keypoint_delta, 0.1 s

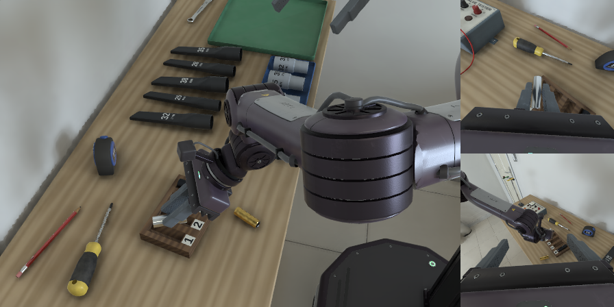R 121 369 646, -63 46 -63, -65 13 75, 110. L -104 671 483, -68 72 -14, -19 1 98, 19. Camera 758, 0 73 69, 100 0 0

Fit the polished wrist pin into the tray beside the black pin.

R500500500500500500500500500 L506499505504501510490501546
